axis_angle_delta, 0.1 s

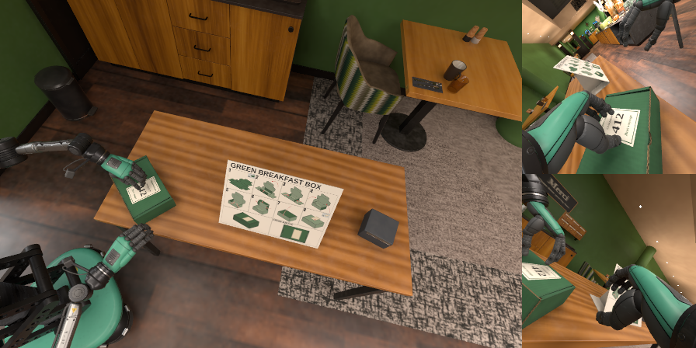R 547 -176 155, 71 23 -67, 63 21 74, 51, tips 15 14 125, 21 80 126, 4 80 126, -13 79 121, -27 81 110. L 597 45 117, 12 -18 -98, -55 81 -21, 44, tips 15 -18 126, 22 -75 129, 4 -79 127, -13 -76 123, -30 -81 112. Base. Camera 664 -568 1065, 35 34 -87, 80 -59 9

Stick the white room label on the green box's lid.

right position: 0.0 -0.6 0.4; rotation: -0.14 0.89 0.44 3.3; gripper: 7.0; thumb: 0.0 -1.0 0.0; index: 0.0 0.9 0.0; middle: 0.0 0.9 0.0; ring: 0.0 1.0 0.0; little: 0.0 0.9 -0.1
left position: -1.4 3.7 1.7; rotation: -0.43 0.08 0.90 3.1; gripper: 6.8; thumb: 0.0 1.3 -0.1; index: -0.2 -1.3 -0.2; middle: 0.0 -0.9 -0.2; ring: 0.1 -1.1 -0.1; little: 0.2 -1.0 -0.2
base: 0.0 0.0 0.0
